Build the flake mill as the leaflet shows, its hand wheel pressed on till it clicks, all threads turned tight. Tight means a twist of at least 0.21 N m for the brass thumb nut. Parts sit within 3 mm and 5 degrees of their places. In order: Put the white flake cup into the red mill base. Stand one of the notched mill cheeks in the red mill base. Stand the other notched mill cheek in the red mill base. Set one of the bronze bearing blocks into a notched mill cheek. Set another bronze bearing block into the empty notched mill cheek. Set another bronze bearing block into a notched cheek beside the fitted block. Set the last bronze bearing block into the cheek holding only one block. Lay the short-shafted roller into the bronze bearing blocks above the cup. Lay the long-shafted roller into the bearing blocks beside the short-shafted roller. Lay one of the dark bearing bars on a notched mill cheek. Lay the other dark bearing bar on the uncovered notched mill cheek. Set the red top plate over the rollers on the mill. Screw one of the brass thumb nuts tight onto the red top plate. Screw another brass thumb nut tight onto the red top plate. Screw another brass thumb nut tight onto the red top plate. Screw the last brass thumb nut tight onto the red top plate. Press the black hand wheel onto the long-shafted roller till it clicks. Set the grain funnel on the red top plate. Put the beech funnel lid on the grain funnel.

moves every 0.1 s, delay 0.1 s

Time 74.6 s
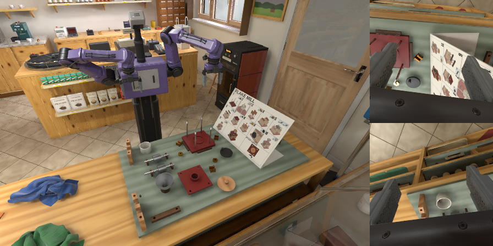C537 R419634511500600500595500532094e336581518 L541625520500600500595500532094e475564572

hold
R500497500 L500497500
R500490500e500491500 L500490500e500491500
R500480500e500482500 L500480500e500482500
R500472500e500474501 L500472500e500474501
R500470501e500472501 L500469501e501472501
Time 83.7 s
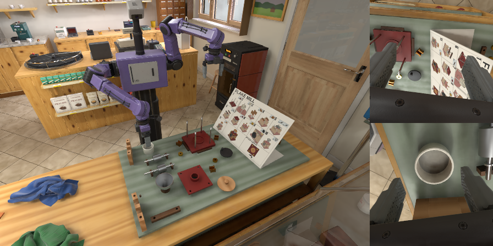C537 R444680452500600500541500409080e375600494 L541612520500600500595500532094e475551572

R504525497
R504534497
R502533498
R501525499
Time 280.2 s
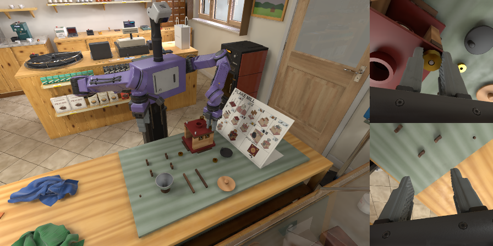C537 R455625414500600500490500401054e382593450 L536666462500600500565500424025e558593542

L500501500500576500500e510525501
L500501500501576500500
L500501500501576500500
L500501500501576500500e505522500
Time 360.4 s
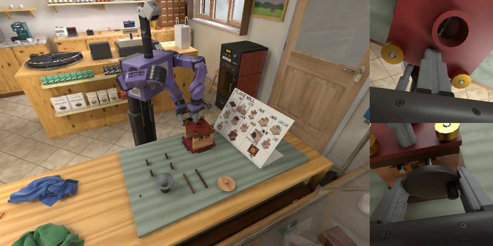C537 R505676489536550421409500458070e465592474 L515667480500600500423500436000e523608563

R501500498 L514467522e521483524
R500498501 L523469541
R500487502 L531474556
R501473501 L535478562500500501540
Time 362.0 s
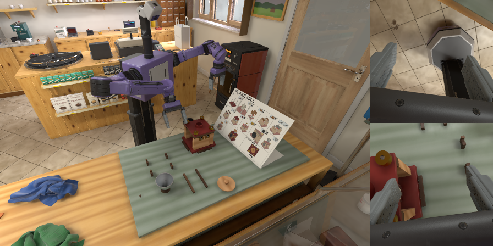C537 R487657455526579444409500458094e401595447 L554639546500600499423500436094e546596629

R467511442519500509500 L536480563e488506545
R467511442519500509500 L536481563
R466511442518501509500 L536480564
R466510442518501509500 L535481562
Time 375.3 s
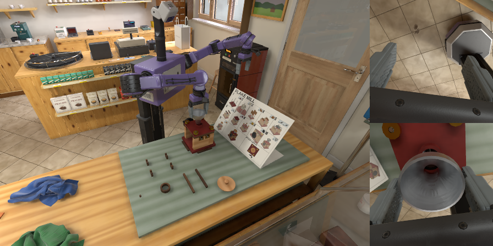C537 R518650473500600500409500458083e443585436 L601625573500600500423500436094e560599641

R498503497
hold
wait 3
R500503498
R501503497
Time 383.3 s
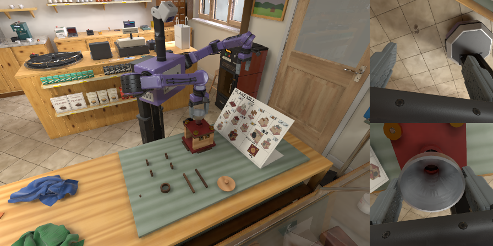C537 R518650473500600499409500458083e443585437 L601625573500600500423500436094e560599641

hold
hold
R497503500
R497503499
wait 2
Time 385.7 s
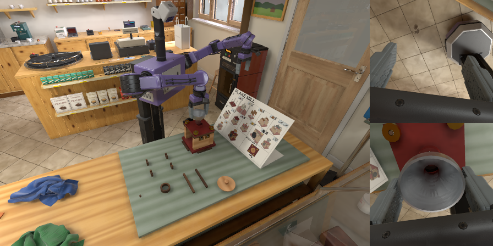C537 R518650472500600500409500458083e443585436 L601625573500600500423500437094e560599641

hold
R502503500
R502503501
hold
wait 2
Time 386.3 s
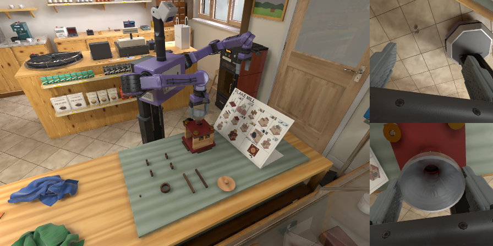C537 R519650472500600500409500458083e443585436 L601625573500600500423500437094e560599641

R501503501
R501503502
hold
R501503502
hold
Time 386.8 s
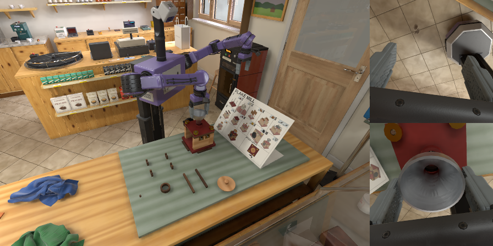C537 R519650472500600500409500458083e444585437 L601625573500600500423500437094e560599641

hold
R499499500
R497495500
hold
R498495500
hold
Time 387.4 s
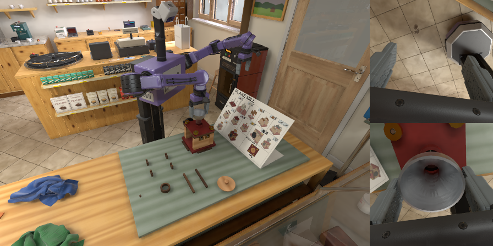C537 R518649473500600500409500458083e443585437 L601626573500600500423500436094e560599641

hold
hold
hold
R500502500
R499504500
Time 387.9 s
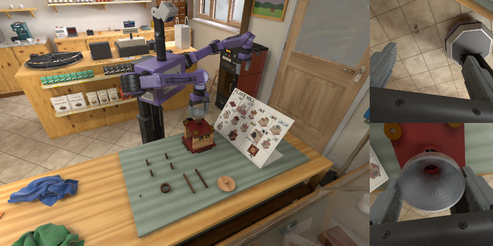C537 R518648473500600500409500458083e443584437 L601625573500600500423500436094e560599641

R499507500
R499508500
R500509500
R500510500
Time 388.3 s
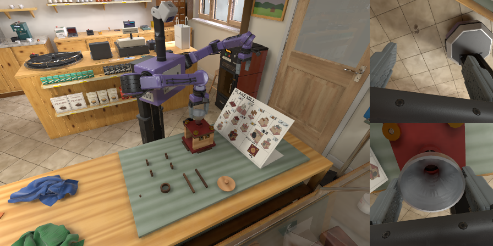C537 R518650472500600500409500458083e443585436 L601625573500600500423500437094e560599641

hold
R500511500
hold
hold
hold
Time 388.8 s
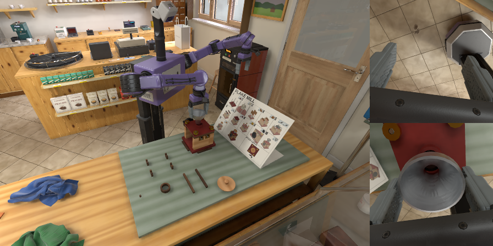C537 R518650473501600499409500458083e443585436 L600625573500600500423500437094e560599641

R500510500
R500508500
R500505501
R499503501
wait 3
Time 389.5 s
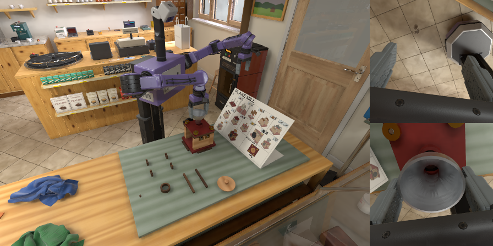C537 R518650473501600499409500458083e443585436 L601625573500600500423500436094e560599641

R500503500
R501503499
R501503498
hold
hold
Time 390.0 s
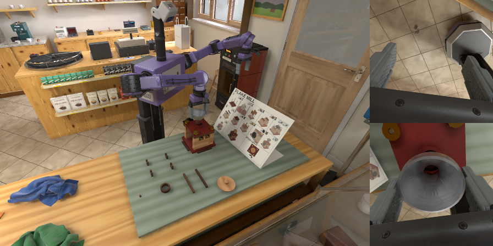C537 R518650473500600500409500458083e443585436 L601625573500600500423500436094e560599641

R499503499
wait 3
R500503500
R501503501
hold
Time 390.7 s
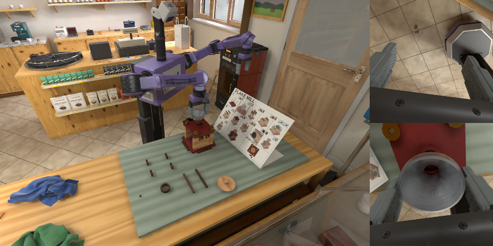C537 R518650473500600500409500458083e443585436 L601625573500600500423500436094e560599641

hold
hold
R501503502
hold
R500503502
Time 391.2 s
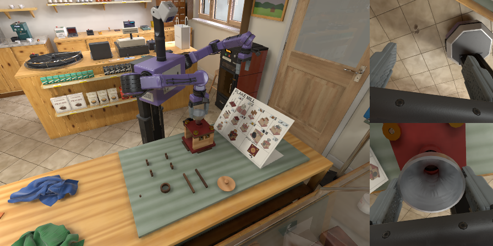C537 R518650473500600500409500458083e443585436 L601625573500600500423500437094e560599641

hold
hold
R499503501
R498503501
hold
hold
R498503501
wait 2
R497503500
R497503499
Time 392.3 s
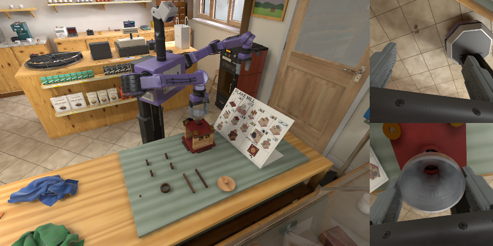C537 R518650473501600499409500458083e443585436 L601625573500600500423500436094e560599641

hold
hold
hold
R498503498
R498503497
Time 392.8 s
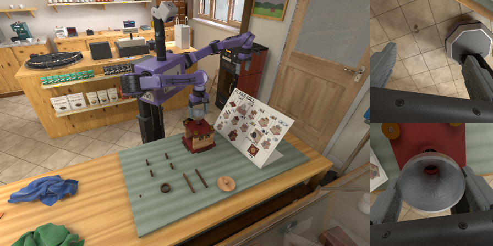C537 R518650473501600500409501458083e443585436 L601625573500600500423500436094e560599641

hold
hold
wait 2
R500503498
R501503497
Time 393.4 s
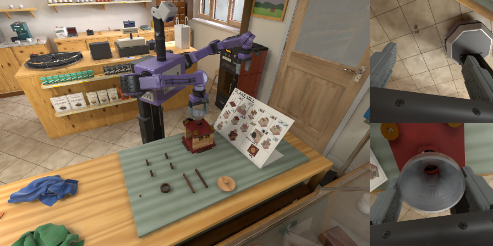C537 R518650473500600500409500458083e442585436 L601625573500600500423500436094e560599641

hold
hold
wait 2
R502503499499500500500
hold
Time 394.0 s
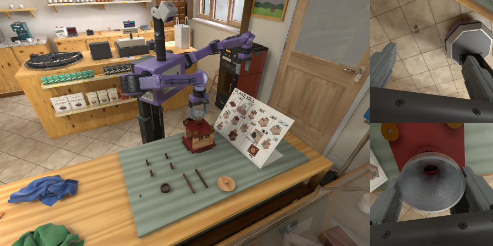C537 R518650472500600500409500458083e442585436 L601625573500600500423500437094e560599641

R503503499
hold
hold
R501503499
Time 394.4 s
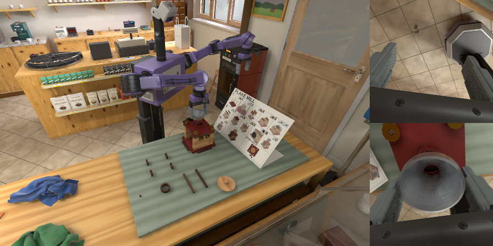C537 R518650472500600500409500458083e443585436 L601625573500600500423500437094e560599641

hold
hold
R501503500
R502503500
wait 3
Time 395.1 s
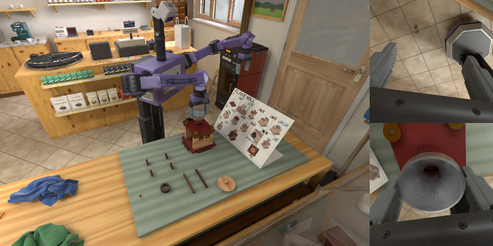C537 R519650472500600499409500458083e443585436 L601625573500600500423500437094e560599641

R501503500
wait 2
R501503501
R501503502
hold
R501503502
hold
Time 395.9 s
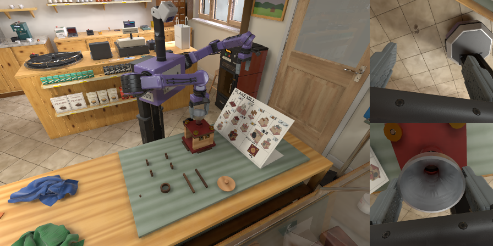C537 R519650473500600499409500458083e444585437 L601625573500600500423500437094e560599641

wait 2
R499498500
R497495500
R497494499
hold
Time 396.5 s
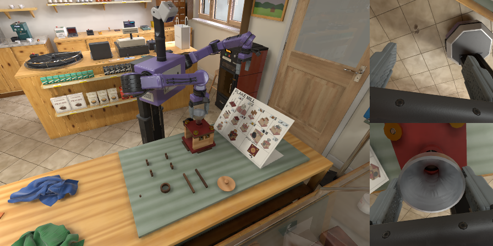C537 R519649473500600499409500458083e443585437 L601626573500600500423500436094e560599641

hold
hold
hold
R503499495
R505499490
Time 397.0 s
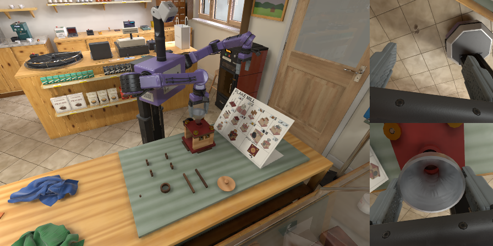C537 R518649473500600499409500458083e443584437 L601625573500600500423500436094e560599641

R504499490
hold
hold
hold
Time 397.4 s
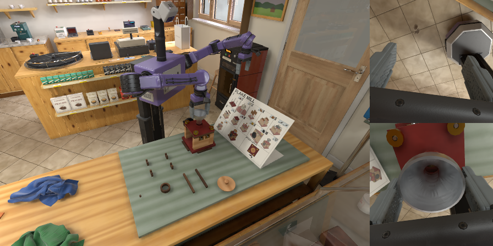C537 R519648470500600500409500458083e443585437 L601625573500600500423500437094e560599641

R500499500
hold
R500501500
R500504500
R500507500
R500508500
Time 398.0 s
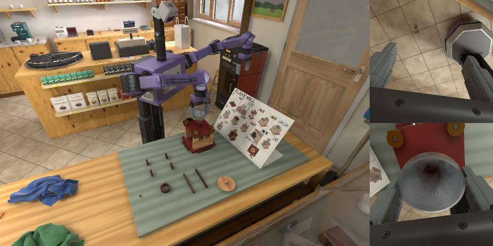C537 R519649470500600499409500458083e443585436 L601625573500600500423500436094e560599641

R500509500
R500509500
R500507500
R500504500
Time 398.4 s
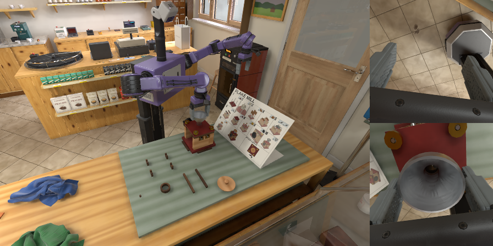C537 R519652470500600499409500458083e443586436 L601625573500600500423500436094e560599641

hold
hold
hold
R500503500
R500506500
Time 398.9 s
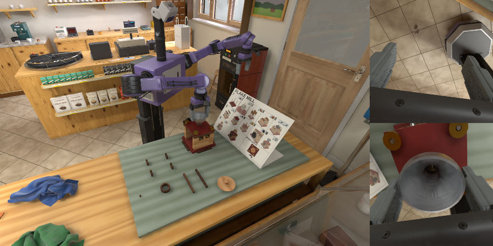C537 R519653470500600499409500458083e443586436 L601625573500600500423500437094e560599641

R500509500
R500509500
hold
hold
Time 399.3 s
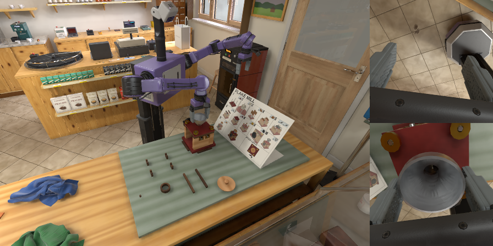C537 R520655470500600499409500458083e444587436 L601625573500600500423500436094e560599641

hold
R500501500
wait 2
R500501500501500500511
hold
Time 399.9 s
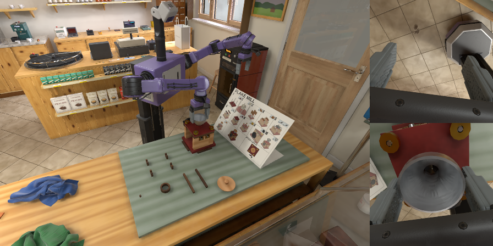C537 R519656470500600499409500458086e444587436 L601625573500600500423500437094e560599641

hold
R500500500500500500500
R500498500
R500487500
R501475498
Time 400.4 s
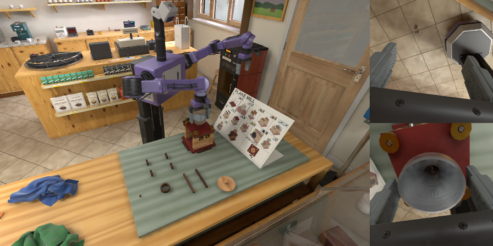C537 R520656470500600500409500458094e444587435 L601625573500600500423500436094e560599641

R506467486499500500500
R511469471498500499460
R518483455497500499460
R522501445496500499460
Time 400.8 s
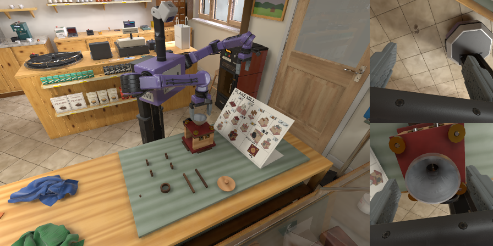C537 R521647466500600499409500458082e443584437 L601625573500600500423500436094e560599641

R524516440496500498483
R524524438496500498500
R524527439495500498500
R523528439495500498500
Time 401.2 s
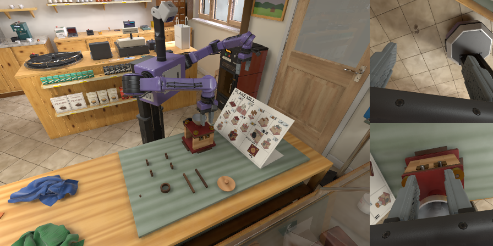C537 R528649448502600496409500458037e445586436 L601625573500600500423500437094e560599641

R524529440495500497500
R524529440495500497500
R524530440495500497500
R524529440495500497500
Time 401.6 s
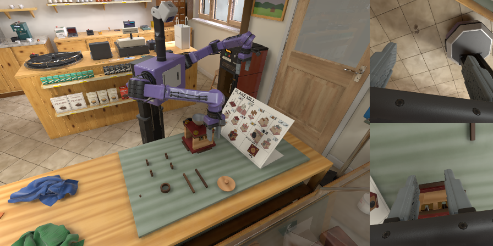C537 R536658428504600491409500458037e451591435 L601625573500600500423500437094e560599641

R524530440495500497500
R524530441495500498500
R523533443495500498500
R522535446495500498500
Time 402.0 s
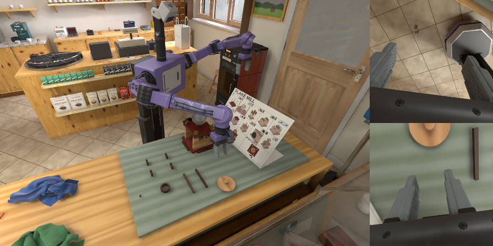C537 R543668408506599486409500458037e460598436 L601625573500600500423500436094e560599641

R517536458496500498500
R512534471497500498500
R506524485
hold
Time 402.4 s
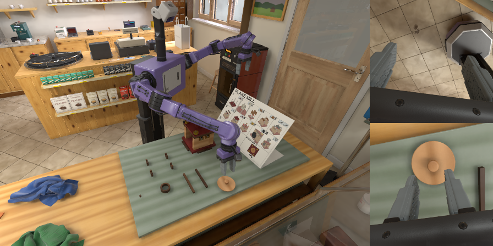C537 R549679393507598483409500458037e471609440 L601626573500600500423500436094e560599641

R501504498
hold
hold
hold
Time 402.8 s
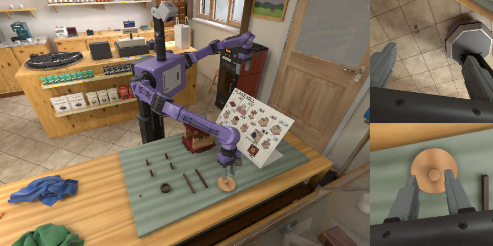C537 R550682392508598482409500458037e473612441 L601625573500600500423500436094e560599641

R499513500
R497525501499500500500
R497534501
R498534500
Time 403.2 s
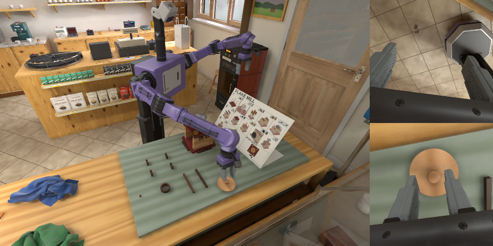C537 R550687392508598481409500458037e473613440 L601625573500600500423500436094e560599641

R500525500
R500515500
hold
hold
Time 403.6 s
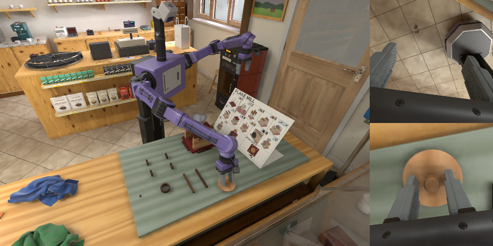C537 R549695392508598481409500458037e474618441 L601625573500600500423500437094e560599641

hold
R500500500500500500463
hold
hold
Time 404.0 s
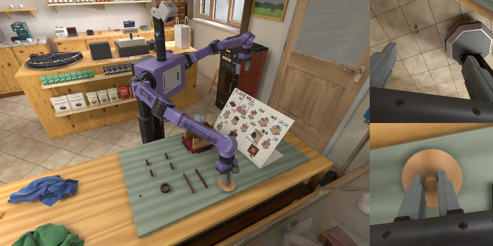C537 R549695392508598481409500458020e474618441 L601625573500600500423500436094e560599641

hold
R500498500
R500486500
R500470501
R499450502
R497437505
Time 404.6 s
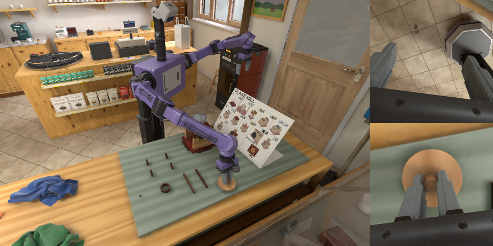C537 R550692392509598481409500458020e473616440 L601626573500600500423500436094e560599641

R495429510
R492429517
R488437529
R484447541
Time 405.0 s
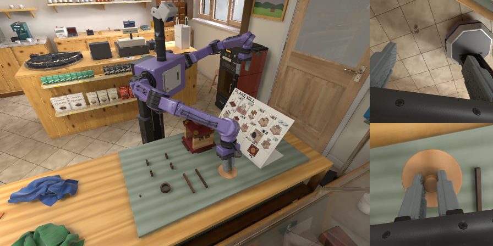C537 R548670394509598480409500458020e468603439 L601625573500600500423500436094e560599641

R479460553
R475469561
R473475566
R473478567
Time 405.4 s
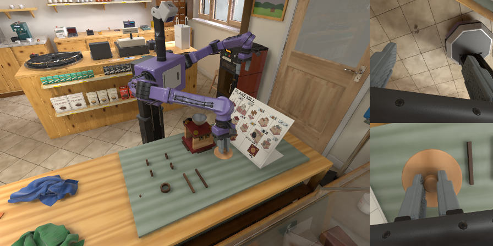C537 R543655409509598480409500458020e456592437 L601625573500600500423500436094e560599641

R473479568
R473479567
R473479568
R473479567
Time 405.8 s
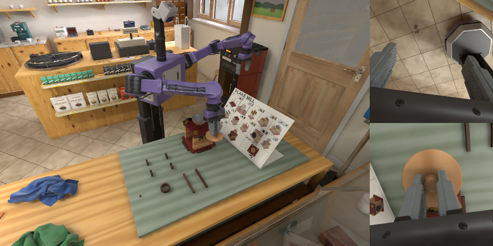C537 R534648431509598480409500458020e446585437 L601625573500600500423500437094e560599641

R473479568
R473480567
R474488565
R476499560
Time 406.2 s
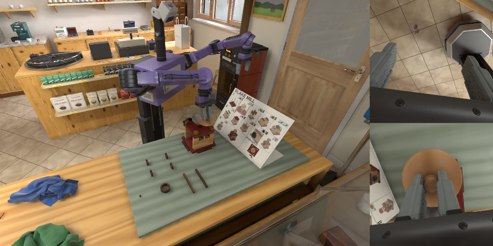C537 R526641453509598480409500458020e441580439 L601625573500600500423500436094e560599641

R483512543
R490519524
R496518509
hold
